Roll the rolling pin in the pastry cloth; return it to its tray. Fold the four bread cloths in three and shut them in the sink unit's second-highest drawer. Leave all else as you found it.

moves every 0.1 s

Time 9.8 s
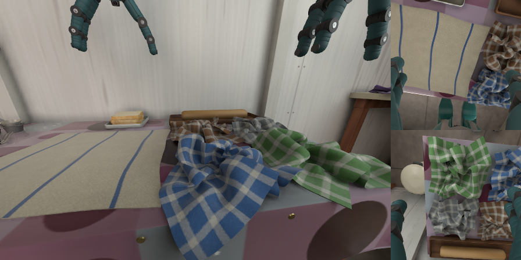C518 R557484309499600501404500471126t500425646i512574647m488574647e623436275 L455477335501600500596500530126t500575645i512426647m488426647e412431276 E483519

hold
E509499
E531495
E563490
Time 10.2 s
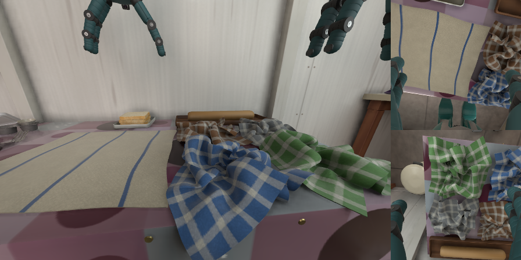C518 R563485305499600501402500478126t500425646i512574647m488574647e626436266 L463478338500600500597500523126t500575645i512426647m488426647e416432282 E487518

E595485
E622481
E638478
E641477
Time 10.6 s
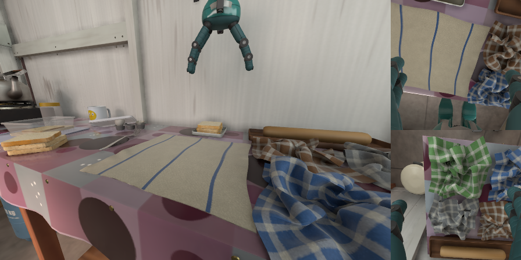C513 R593486263500600501405500530126t500425646i512574647m488574647e628438197 L523479342500600500596500471126t500575645i512426647m488426647e454434317 E517513

E632479
E610482
E578488
hold
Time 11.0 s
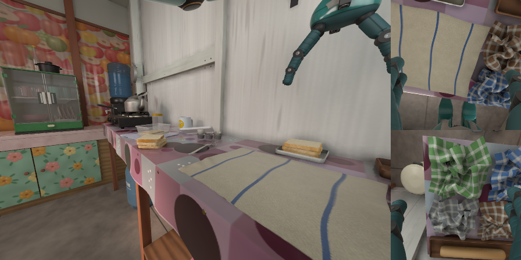C509 R599488218500600501427500569126t500425646i512574647m488574647e602440144 L571481320500600500573500432126t500575645i512426647m488426647e498435328 E544509

hold
hold
hold
hold
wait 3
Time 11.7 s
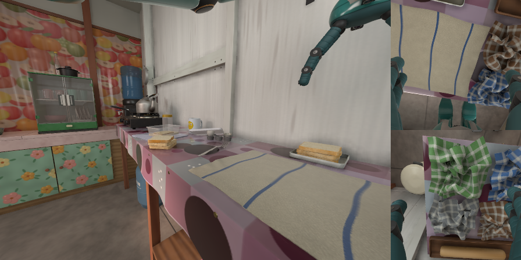C509 R599488214500600501430500572126t500425646i512574647m488574647e598440140 L574481317500600500570500429126t500575645i512426647m488426647e502435328 E546509

R501500501501501500500
R504500502502504501500
R507501503502506502500
R510502505503509502500e502504499
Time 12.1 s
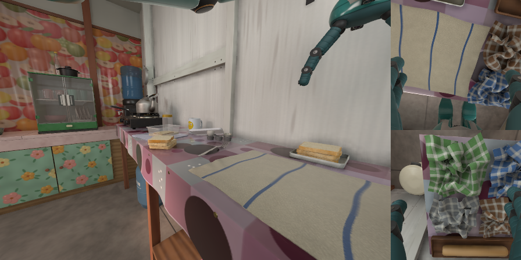C509 R600488215499600503434497575126t500425646i512574647m488574647e599442140 L574481317500600500570500429126t500575645i512426647m488426647e502435328 E546509

R512502508505512503500e504509499
R514503510506514504500e507514500
R517505511506516505500e509516503
R519506513506518505500e510517504
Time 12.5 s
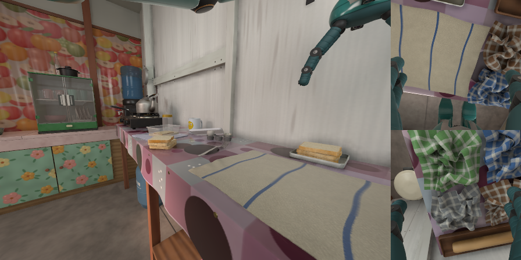C509 R607490219494599512452487586126t500425646i512574647m488574647e602447140 L574481317500600500570500429126t500575645i512426647m488426647e502435328 E546509

R520507516506520506500e512520507
R521509519505521507500e513519510
R521512522504521508500e513518512
R521513525503521508500e514518516
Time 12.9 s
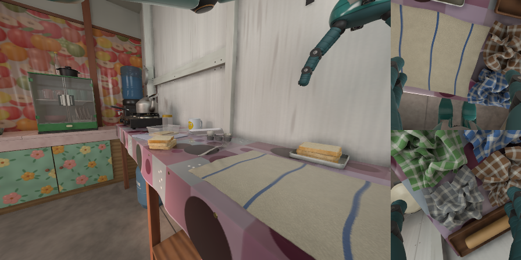C509 R615493228488597522482476595126t500425646i512574647m488574647e608456144 L574481317500600500570500429126t500575645i512426647m488426647e502435328 E546509

R520515528502522508500e514516519
R518515530501522508500e514513524
R517516532499521507500e513510527
R515517534498520506500e514508530
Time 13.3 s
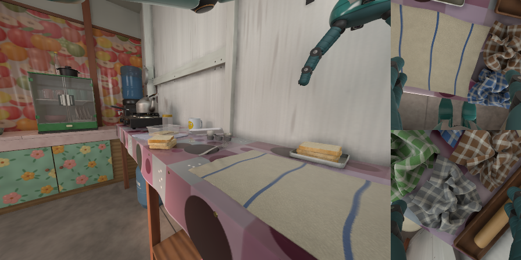C509 R624500241484595527517475595126t500425646i512574647m488574647e614462155 L574481317500600500570500429126t500575645i512426647m488426647e502435328 E546509

R513516534496519504500e512504532
R512515534495519503500e510500534
R512513534495518501500e508498534
R511509532495517499500e506492535
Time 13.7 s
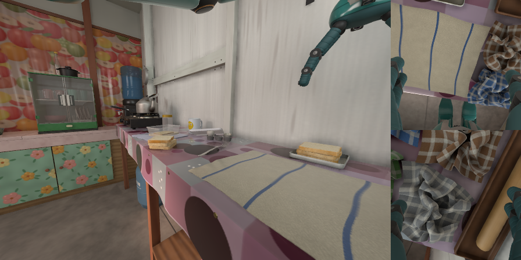C509 R629506256486596525545484588126t500425646i512574647m488574647e619463170 L574481317500600500570500429126t500575645i512426647m488426647e502435328 E546509

R511507529495517497500e504489534
R511504527495516495500e502486532
R511502524495515494500e500487530
R512499521496514493500e498485527 Le500499500
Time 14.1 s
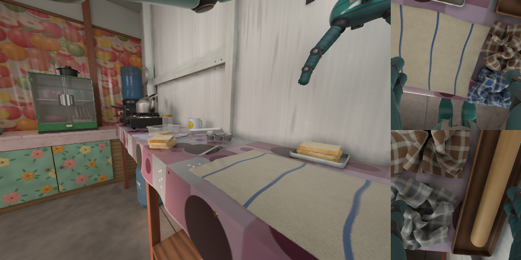C509 R634508268497598519564487575126t500425646i512574647m488574647e619457184 L574481317500600500570500429126t500575645i512426647m488426647e502435327 E546509

R512498518497513493500e496484523
R512495515497511493500e496486522
R511493513498510493500e496488519
R509493510499508494500e496489514
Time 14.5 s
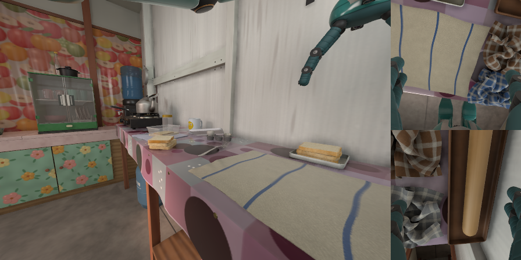C509 R639507275509599514574484565126t500425646i512574647m488574647e618451194 L574481317500600500570500429126t500575645i512426647m488426647e502435327 E546509

R507495507499506495500e496490510
R506496505500504496500e497492507
R504497503500502497500
R501499500500501499500
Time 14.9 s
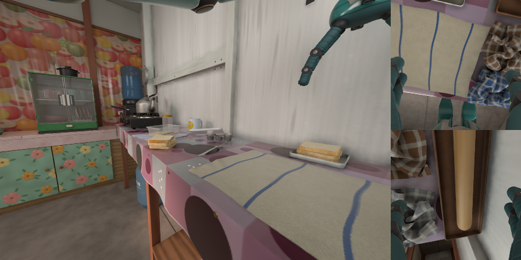C509 R642505278517598512579479558126t500425646i512574647m488574647e616448198 L574481317500600500570500429126t500575645i512426647m488426647e502435328 E546509

R500499500
hold
hold
E499500
E484504
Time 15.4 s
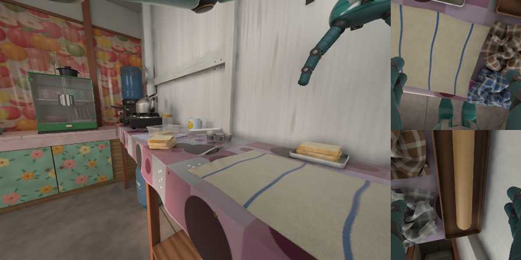C509 R642504278517598513578479558126t500425646i512574647m488574647e617448198 L574481317500600500571500429126t500575645i512426647m488426647e502435328 E546509

E456512
E423522
E396530
E384533
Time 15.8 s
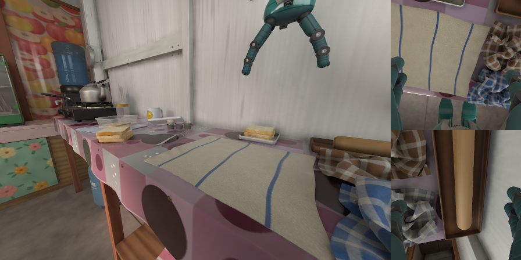C514 R618502322512598517555479581126t500425646i512574647m488574647e620446238 L541479337500600500590500456126t500575645i512426647m488426647e469433323 E526514

E391531
E416524
E450515
hold
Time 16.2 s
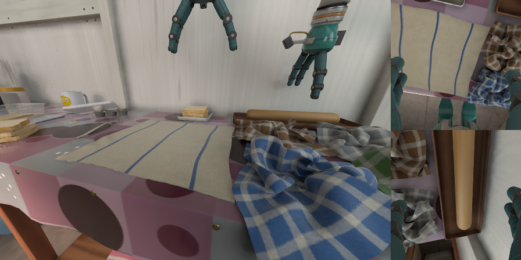C520 R579500357505598520524479595126t500425646i512574647m488574647e609443278 L501477344500600500599500490126t500575645i512426647m488426647e438431307 E507520

hold
hold
hold
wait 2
R500501500t500506500i500494500m500494500 L497501501500498500500t500494500i500506500m500506500
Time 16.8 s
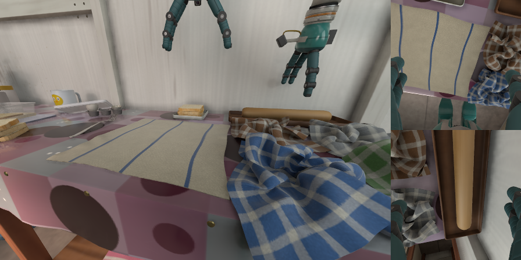C520 R577500358505598520523479595126t500425646i512573647m488573647e608443280 L499477344500600500600500492126t500575645i512426647m488426647e437431306 E506520

R500502501t500512500i500488500m500488500 L494502503500495500500t500488500i500512500m500512500
R500503502499500500500t500511500i500489500m500489500 L490503506500491500500t500488500i500512500m500512500
R500503503t500509499i500490499m500490499 L486503507500489500500t500490500i500511500m500511500
R500504503t500507500i500489500m500489500 L484504507500488500500t500493500i500511500m500511500
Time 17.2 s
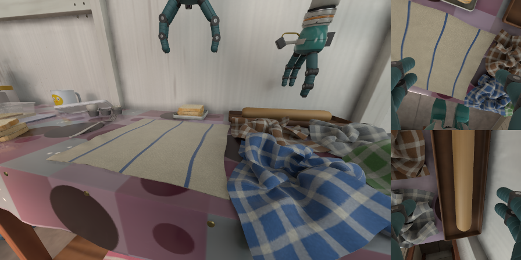C520 R577501359505598519523480595106t500438646i512561647m488561647e608444281 L495478346500600500600500503105t500562646i512440647m488440647e434431306 E506520

R501504503t500506500i500489500m500489500 L485504507500488500500t500495500i500511500m500511500
R501504503499500500500t500506500i500488500m500488500 L485504508500488500500t500495500i500511500m500511500
R500504503t500507500i500489500m500489500 L485504508500487500500t500494500i500511500m500511500
R500504503499500500500t500507500i500489500m500489500 L485504508500487500500t500492500i500511500m500511500
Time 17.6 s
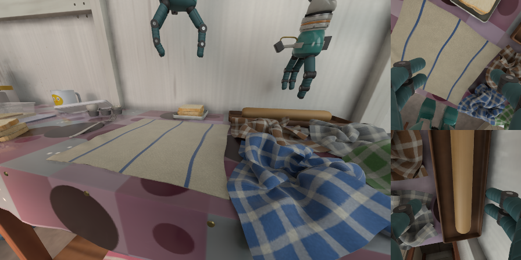C520 R577503360505598518523481596081t500447646i512545647m488545647e607445282 L487480350501600500597500525082t500554646i512455647m488455647e430432305 E506520

R501503503t500508500i500495500m500495500 L485504507500488500500t500492500i500511500m500511500
R501504503t500509500i500495500m500495500 L485504507500488500500t500491500i500512500m500512500
R500504503499500501500t500509500 L485504508500488500500t500491500i500512500m500512500
R500504503t500498500i500499500m500499500 L484504508500488500500t500491500i500512500m500512500
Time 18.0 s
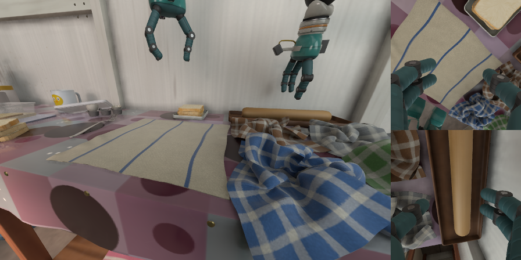C520 R577504362504598517523483596066t500457646i512540647m488540647e606446283 L481481353501600500591499542058t500543646i512468647m488468647e426433305 E506520

R501504503t500507499i500491499m500491499 L484504508500487500500t500491500i500507500m500507500
R501504503t500503500i500499500m500499500 L485504507500487501500t500489500i500506500m500506500
R501503503499500500500 L485503507500488501500t500488500i500504500m500504500
R500504503t500502500 L485503508500488500500i500501500m500501500
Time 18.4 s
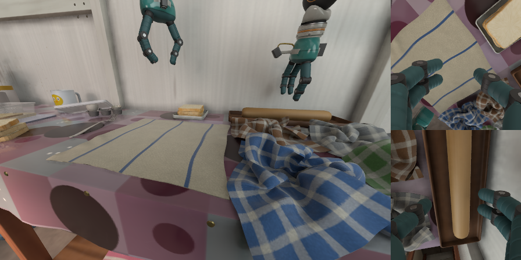C520 R577506363504599516523484596061t500459646i512537647m488537647e604447284 L474483357500600500581500559038t500530646i512475647m488475647e422434305 E506520

R500504503i500501500m500501500 L484504508500488500500t500491498i500509498m500509498
R500504503 L485504507500488500500t500496500i500501500m500501500
R501503503499500500500 L485504507501487500500t500491497i500506498m500506498
R501504503 L484504508501487500500t500499500i500498500m500498500
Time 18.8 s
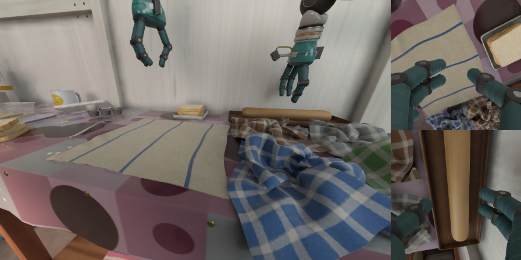C520 R578508364504599515523484596060t500461646i512538647m488538647e603448286 L467485360500600500568500573025t500522644i512480646m488480646e419435304 E506520

R500504503 L484504508500488500500e495499498
R500504503499500500500 L485504508500488500500i500497501m500497501
R501504503 L486503507500488500500
R501504503 L485504507500488500500
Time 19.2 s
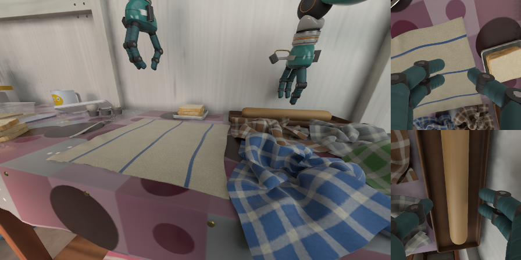C520 R578510366504599514523486596060t500461646i512538647m488538647e601450287 L461486363500600500553500585029t500524645i512478646m488478646e417435303 E506520

R500505503 L485505508500488500500
R500507503 L487505507500490500500
R500510503499500500500 L489505505500491500500
R501512503 L491506504500493501500
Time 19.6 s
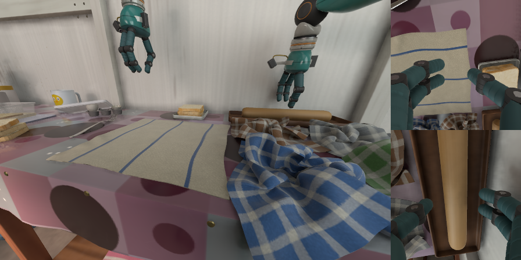C520 R578513367504599513523486596060t500461646i512538647m488538647e600452288 L456488366501600500541500591029t500524645i512477647m488477647e415437303 E506520

R501514502 L492507504500494501500
R501515502 L493507504500494500500
R500515503 L492507504500494500500
R500515503 L492507504500494500500
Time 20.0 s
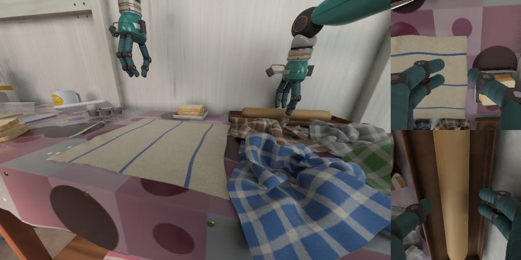C520 R578520368503599513523487596060t500461646i512538647m488538647e599455290 L452492367500600500532500595029t500524645i512477647m488477647e414438304 E506520

R501514503 L493506504500495500500
R501511502 L495505503500496500500
R500508501 L497504502500497500500
L498502501
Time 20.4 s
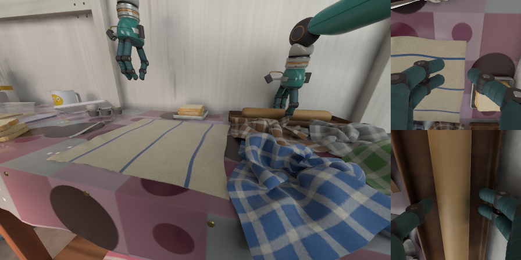C520 R578524369504599513523486596060t500461646i512538647m488538647e599458290 L450494369500600500526500597029t500524645i512477647m488477647e414439304 E506520

R500501500
R500500500
hold
hold
R500502500e499497500
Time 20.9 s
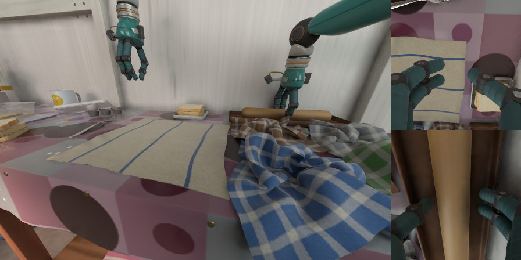C520 R578524369504599513523486596060t500461646i512538647m488538647e599458290 L449494369500600500526500597029t500524645i512477647m488477647e414439304 E506520

R500504500
R500505499
R500505499
hold
hold
